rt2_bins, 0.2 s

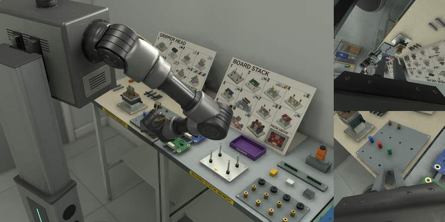R 367 -145 893, 57 42 -71, 59 -81 0, 24. L 399 305 1106, 6 -71 -70, 100 8 0, 21. Base. Camera -597 -877 1774, 69 47 -54, 56 -83 -1

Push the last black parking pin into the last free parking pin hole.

0 128 128 128 128 128 128 254 128 128 128 128 128 128 207 128 128 128
